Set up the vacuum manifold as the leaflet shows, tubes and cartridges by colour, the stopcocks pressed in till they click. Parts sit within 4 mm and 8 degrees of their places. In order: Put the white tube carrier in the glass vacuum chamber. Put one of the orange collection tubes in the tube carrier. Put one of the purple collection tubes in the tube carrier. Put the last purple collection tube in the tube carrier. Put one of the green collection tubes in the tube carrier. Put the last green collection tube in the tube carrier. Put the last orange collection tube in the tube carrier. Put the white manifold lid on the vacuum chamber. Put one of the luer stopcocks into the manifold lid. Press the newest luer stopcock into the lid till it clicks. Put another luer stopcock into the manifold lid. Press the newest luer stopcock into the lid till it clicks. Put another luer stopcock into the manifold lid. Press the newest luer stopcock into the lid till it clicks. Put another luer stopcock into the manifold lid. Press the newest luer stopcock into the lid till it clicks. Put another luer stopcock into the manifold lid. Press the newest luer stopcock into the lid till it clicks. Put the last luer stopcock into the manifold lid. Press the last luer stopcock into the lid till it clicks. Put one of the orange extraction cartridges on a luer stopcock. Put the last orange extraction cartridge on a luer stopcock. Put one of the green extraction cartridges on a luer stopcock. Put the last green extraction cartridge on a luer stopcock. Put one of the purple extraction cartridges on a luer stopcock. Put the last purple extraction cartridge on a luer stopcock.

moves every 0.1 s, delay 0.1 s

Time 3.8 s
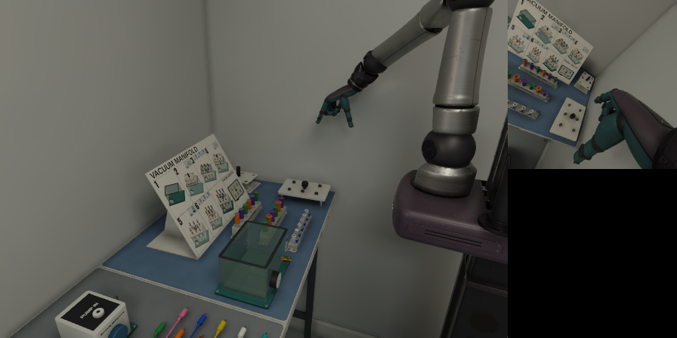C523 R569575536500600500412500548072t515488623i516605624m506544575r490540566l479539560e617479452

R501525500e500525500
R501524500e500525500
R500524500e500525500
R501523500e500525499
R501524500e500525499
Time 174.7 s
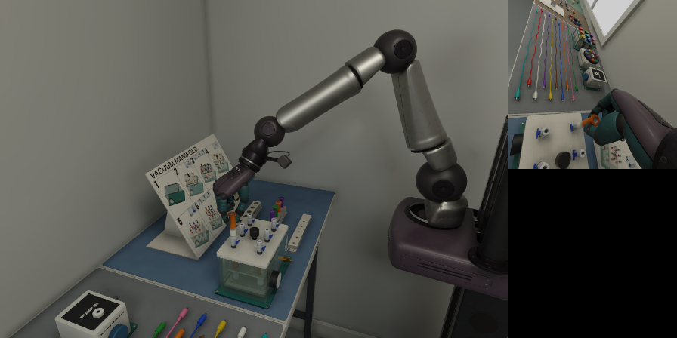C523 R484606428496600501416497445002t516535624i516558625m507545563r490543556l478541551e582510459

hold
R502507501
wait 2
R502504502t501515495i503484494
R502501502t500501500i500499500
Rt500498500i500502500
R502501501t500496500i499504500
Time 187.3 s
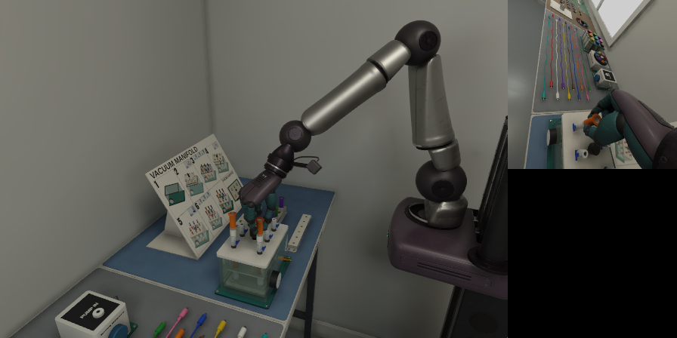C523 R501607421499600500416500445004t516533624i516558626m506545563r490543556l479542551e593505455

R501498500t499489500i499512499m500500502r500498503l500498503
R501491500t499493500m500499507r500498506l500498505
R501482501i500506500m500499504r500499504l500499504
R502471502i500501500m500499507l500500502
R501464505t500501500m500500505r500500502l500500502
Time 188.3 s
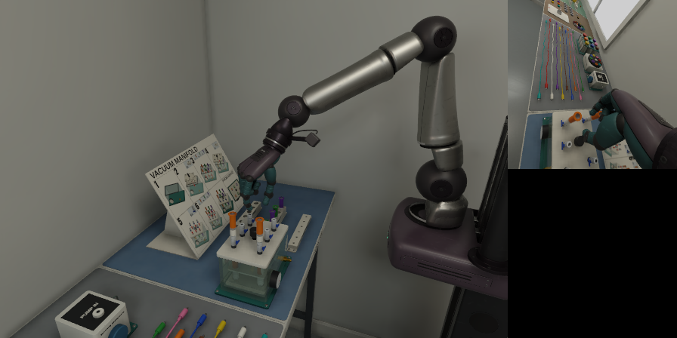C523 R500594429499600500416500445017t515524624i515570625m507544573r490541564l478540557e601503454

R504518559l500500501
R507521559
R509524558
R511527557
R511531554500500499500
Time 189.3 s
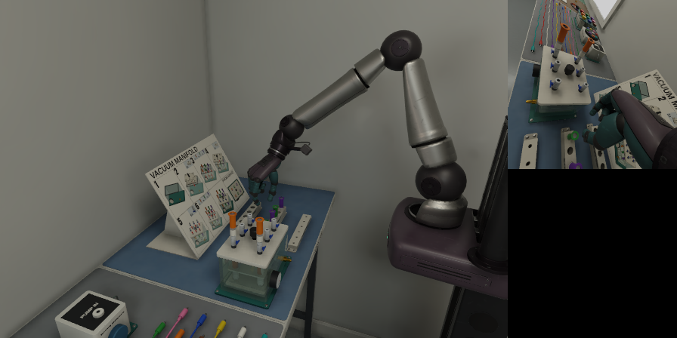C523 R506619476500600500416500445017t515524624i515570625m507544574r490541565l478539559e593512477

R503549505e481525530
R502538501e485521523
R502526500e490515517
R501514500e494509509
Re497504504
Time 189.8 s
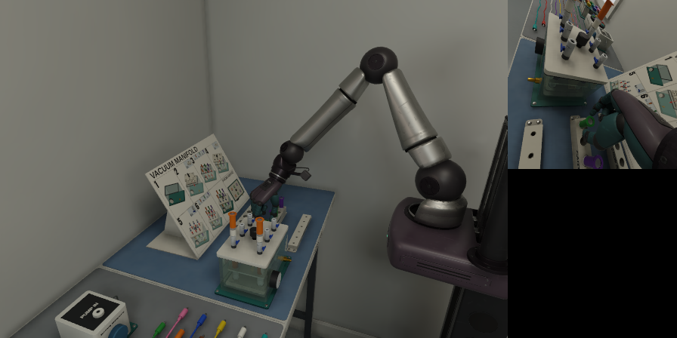C523 R507640479501600500416500445017t515524624i515570625m507544574r490541565l478539559e585521490

hold
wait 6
R501500499
R500500499
hold
hold
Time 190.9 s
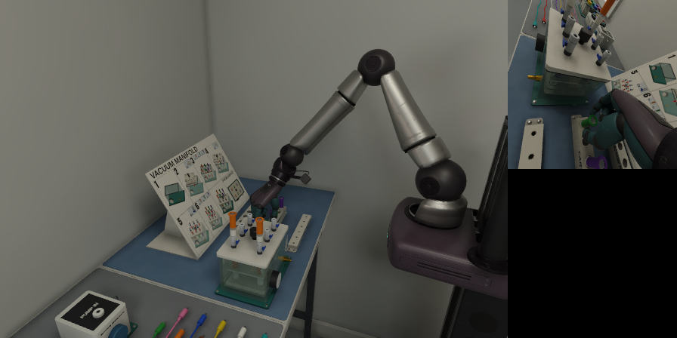C523 R507641479500600500416500445017t515524624i515570625m507544574r490541565l478539559e585522491

hold
Rt500504500i500495500
R501500500
Ri500495500
Rt500503500i500495500
Rt500503500i500495500
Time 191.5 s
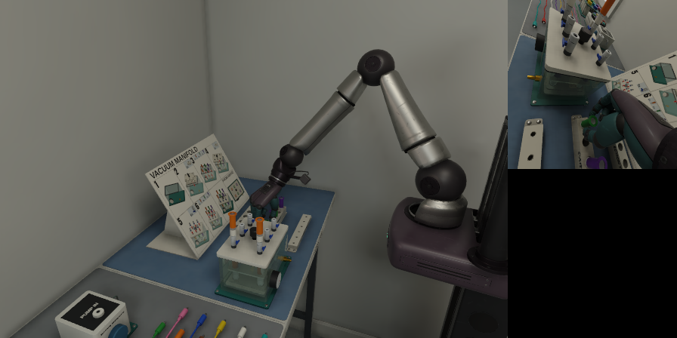C523 R506642479500600500416500445011t515528624i515565625m507544574r490541565l478539559e584523491

Ri500495500
Rt500503500i501495500
R501498499t500503500i501495500
R501492499t500503500i501494500
R501482499t501505499i501493498
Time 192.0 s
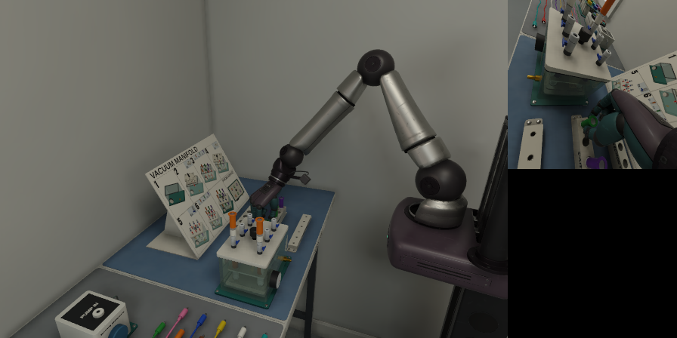C523 R506641479500600500416500445005t515531624i516559626m507544574r490541565l478539559e585523491

R501468500t502517494i503483492m500500497r500500498l501500498
R501455499t503528488i505474486r500500497
R498445494t503530487i505473485m500500497l501500497
R495441488i505472486m500500497r500500497
R490442479m500500497r500500497l500500498
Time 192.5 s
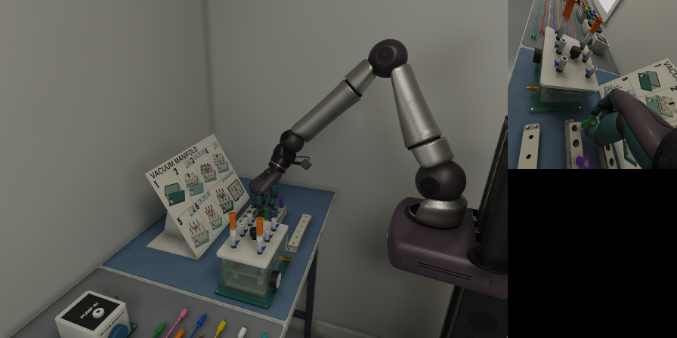C523 R506627478500600500416500445002t515533624i516556625m507544571r490541563l479539557e590515482

R486446471m500500497l500500498
R482452461m500500497r500500497l500500498
R480459456499500501500
R478467450m500500497r500501497l500501498
R478475447
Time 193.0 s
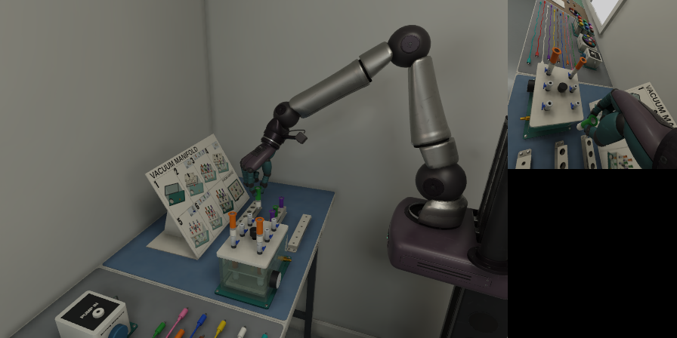C523 R499604464500600500416500445001t515534623i516557625m507544567r490541559l479540554e595507467

R479485448t504528488m500500497l500501498
R482495453r499501499
R488505466
R494510479m500501499r499501499l500501499
R499508491
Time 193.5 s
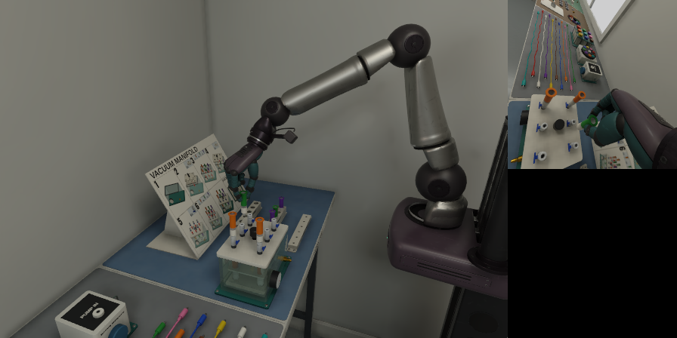C523 R490598443500600500416500446001t515534624i516557625m507544564r490542557l478541552e591507461

R501504497
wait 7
R502499501
hold
hold
hold
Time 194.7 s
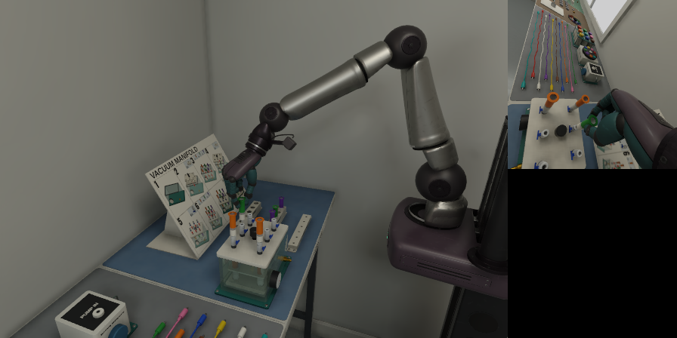C523 R490601441499600499416499446002t515534624i516557625m507545563r489542556l478542551e589508461

R501500502499500501500
R501501502497500502500
R501502502
R501503502t505528488
R501504500
R501505500
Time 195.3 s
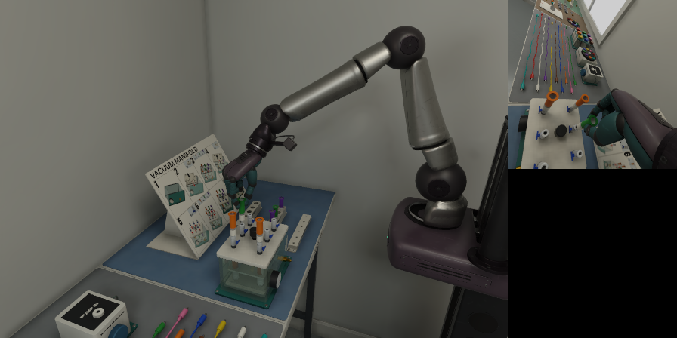C523 R489602441498600497416497446002t515534624i516557625m507545563r489542556l478542551e589508463

hold
hold
R502500501
hold
hold
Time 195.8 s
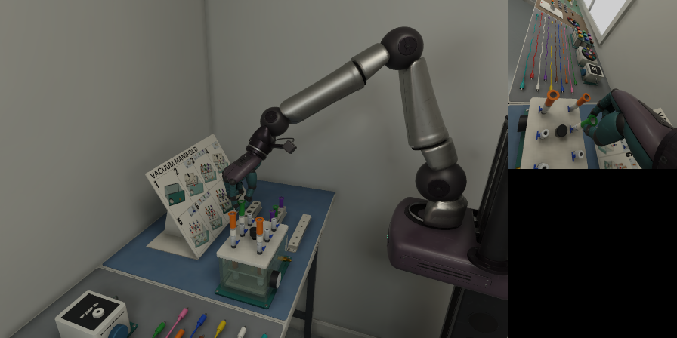C523 R489603441498600497416496446002t516534624i516557625m507545563r489542556l478542551e588509463

R502502500
R502505501
R502509501
R502512501
R502513501
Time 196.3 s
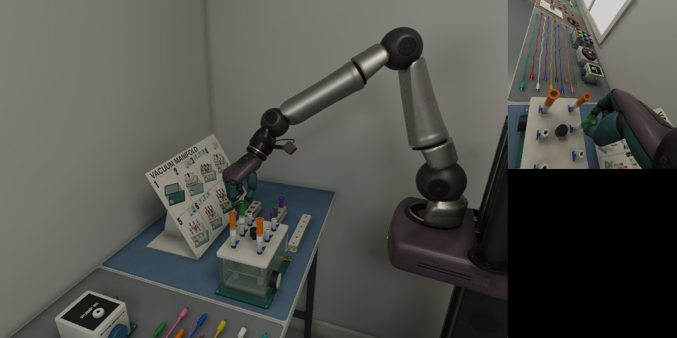C523 R489604441498600497416496446002t516534624i516557625m507545563r489542556l478542551e588509464

R502512501
hold
hold
hold
hold
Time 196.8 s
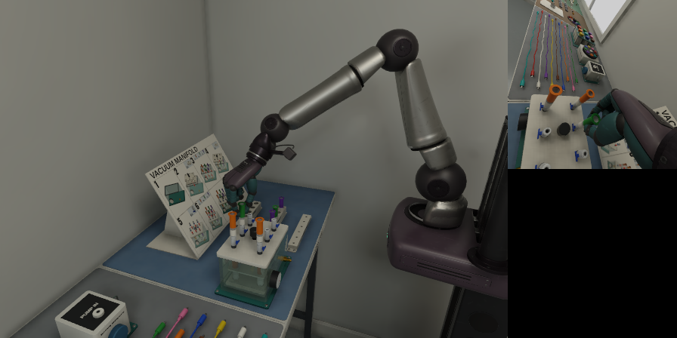C523 R489607441498600497416496446002t515534624i516557625m507545563r489542556l478542551e587510465

R502501501
hold
hold
Rt502515495i502485494
Rt499500500i500499500
R501499500t500498500i500502500
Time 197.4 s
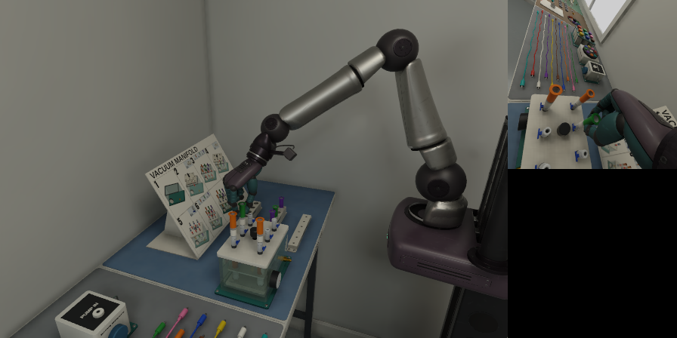C523 R489608441498600497416496446003t516533624i516557625m507545563r489542556l478542551e587510465

Rt500496500i500504500
Rt501491500i500511500m500500502r500499502l500499501
R502498501t500490500i499511499m500501504r501497503l501497503
R502491501t500495501i499507500m500500505r500499506l500499504
R502482501m499500506r500499504l501499503
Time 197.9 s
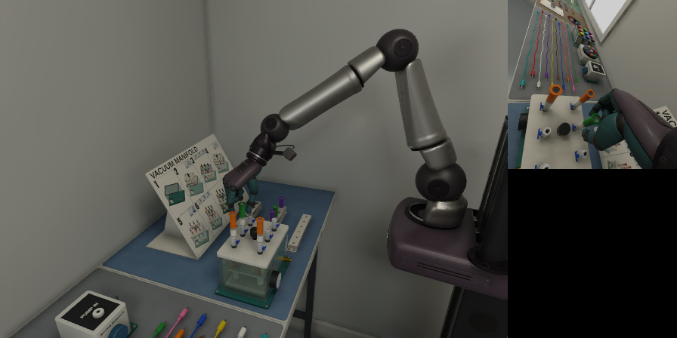C523 R489607441498600497416497446018t515523624i516569625m507545566r490540559l478540553e586510465

R501469502m499499505r500500503l500501504
R502461506t500501500r500500502l501499504
R505466517m500500502r500500502l501499504
R508478531500501500500m500500502r500500502
R513495546500503499500r500500502
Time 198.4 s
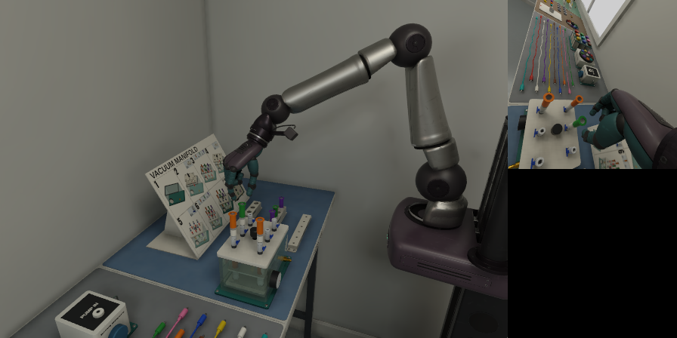C523 R490595445498600497416496446018t515524625i515570626m506544571r490540564l479539559e592507462

R517507555500505499500m500500502r500500502e508499507
R521517559501507499500
R524521559501507500500m500500501
R526523558501507500500
R527524558501507499500
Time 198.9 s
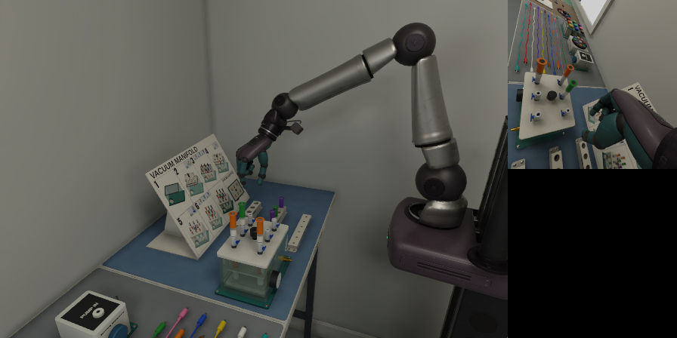C523 R498599469498600498412497453018t515524625i515570626m506544574r490540566l479539560e596507465

R528526556501508499500
R529528554501508499500
R530531551501508499500
R530536547501507499500
R525545538501506499500
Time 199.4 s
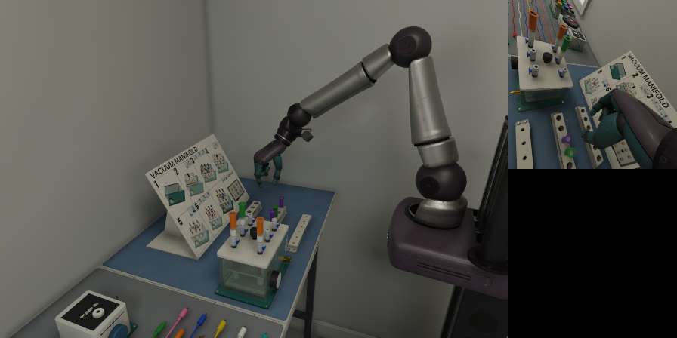C523 R510612493500600499407499464018t515524625i515570626m506544574r490540566l479539560e598508474

R519553527501505500500
R511557515
R505554506
R502543501
R501530499
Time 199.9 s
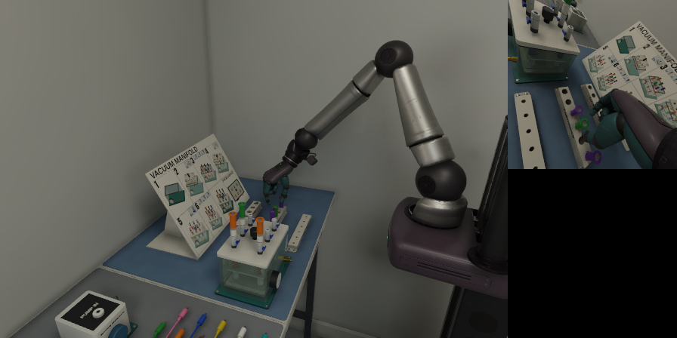C523 R516635503500600500405500469018t515524625i515570626m506544574r490540566l479539560e595517489

R501515499
hold
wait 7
R500500499
hold
hold
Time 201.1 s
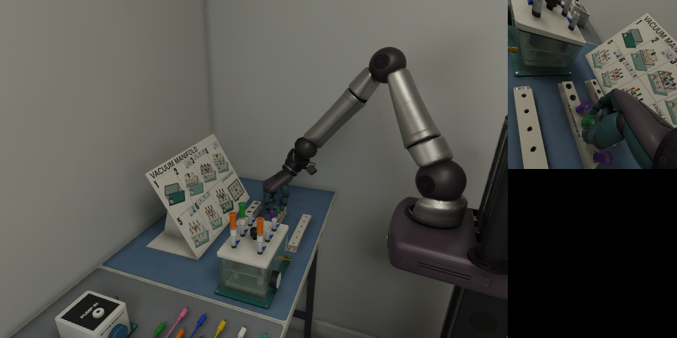C523 R516641503500600500405500469018t515524625i515570626m506544574r490540566l479539560e594521495

hold
R501500499t500506500i500495500
hold
R501500498i500494500
R501500499t499505500i500494500
Rt499504500i500494500
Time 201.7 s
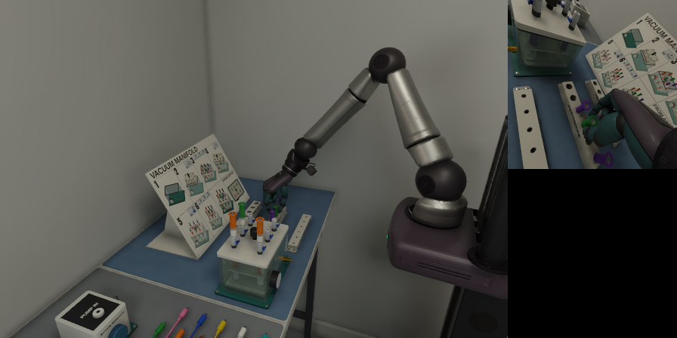C523 R516641502500600500405500469010t516529625i515565626m506544574r490540566l479539560e594522495

Rt500505500i501494500
Rt500505500i501494500
R501498499t501511496i502489496m500499499r500500499l500501499
R501492499t503522491i504478490m500500497r500500497l500500498
R501483499t504531485i505471484l501500497
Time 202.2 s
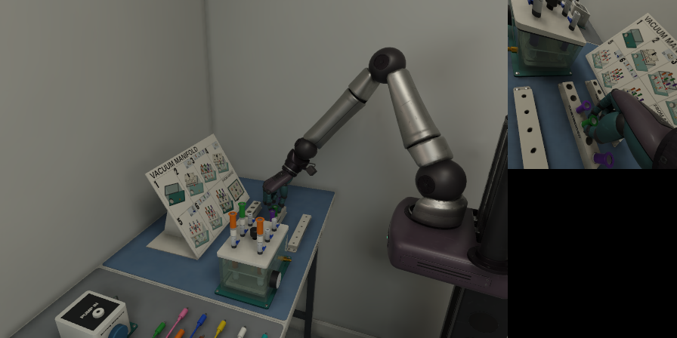C523 R516641502500600500405500469003t515533625i516559626m506544574r490540566l479539559e594522495

R501468500i504472486m500500497r500500497l501500497
R501456499t507529487i502472486m500500497r500500497
R499447492t511529487m500500497r500500497l501500498
R497444483m500500497r500500497l500500498
R494450469500498500500
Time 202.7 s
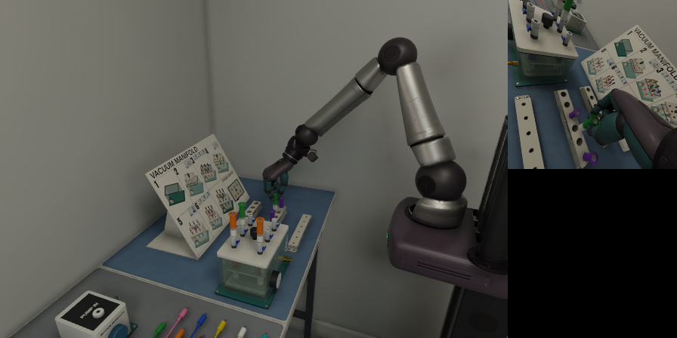C523 R516627502499600500405500469000t510536623i517558625m506544569r490540561l479539556e597514485

R492458457499495500500t511529487m500500497r500501497l500500498
R490467447499493500500
R490473443499492500500i505472486m500500497l500501498
R491478441499492500500
R491481440499492501500m500501498r499501499
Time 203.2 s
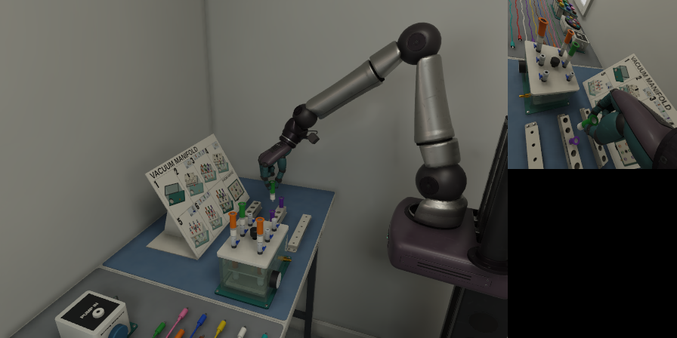C523 R512609483499600500407499462001t515535624i516558625m506544565r490541558l479539553e602506469

R492483439499493501500
R493484438499493501500r500501499l500501499
R494486438499493501500
R495487439500492501500
R496489443500493501500t503530486r500502499l500501500
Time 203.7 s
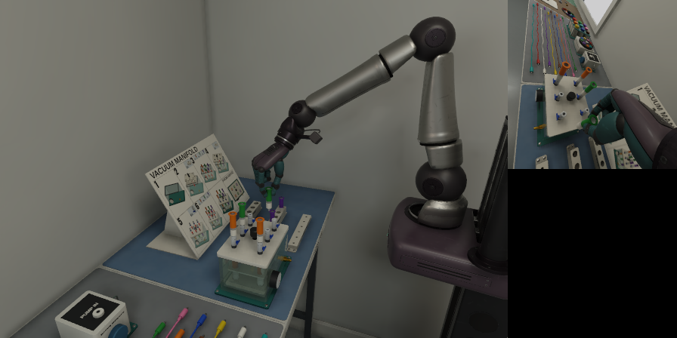C523 R508602456499600498412498452002t518535624i516558625m506545563r490542556l478541551e604503459

R498493449499494501500
R499499462
R501504476
R501504488
R501502496500500500500
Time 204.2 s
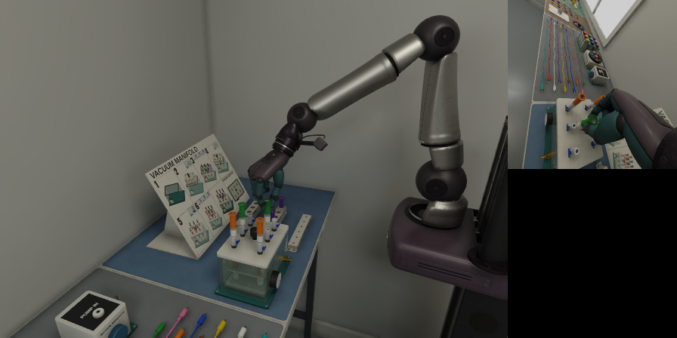C523 R506600435498600498416497445001t518535624i516558625m506545563r490543556l478542551e604503456

Rt502529487
hold
R502499501
hold
hold
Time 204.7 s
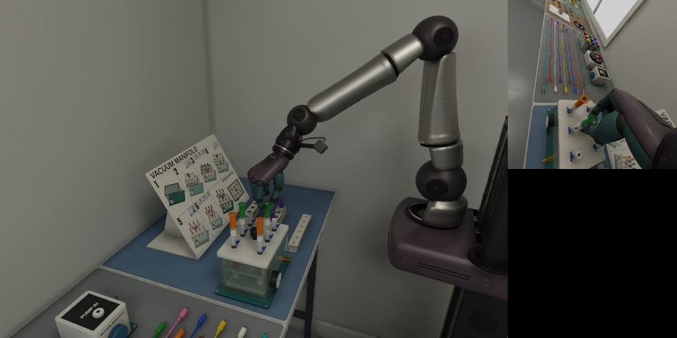C523 R506601434498600498416497445002t517535624i516558625m506545563r490543556l478542551e603503456

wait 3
R502500501
hold
Rt502529487
R501499501
hold
hold
R502500501501500501500
